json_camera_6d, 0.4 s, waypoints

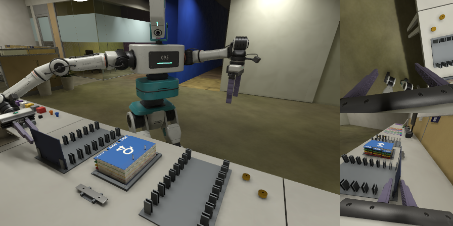R -600 115 792, 74 65 -17, -47 32 -82, 27. L 323 -81 915, -1 93 38, -53 31 -79, 128. Base. Camera 512, 1 -93 -38
{"right": {"position": [-0.600, 0.115, 0.792], "rotation": [0.481, -0.687, -0.545, -0.474, 0.319, -0.820], "gripper": 0.027}, "left": {"position": [0.323, -0.081, 0.915], "rotation": [0.849, 0.208, -0.485, -0.528, 0.314, -0.789], "gripper": 0.128}, "base": [0.000, 0.000, 0.000]}

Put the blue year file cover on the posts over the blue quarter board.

{"right": {"position": [-0.600, 0.115, 0.792], "rotation": [0.481, -0.686, -0.545, -0.475, 0.319, -0.820], "gripper": 0.000}, "left": {"position": [0.322, -0.081, 0.915], "rotation": [0.849, 0.208, -0.485, -0.528, 0.314, -0.789], "gripper": 0.128}, "base": [0.000, 0.000, 0.000]}
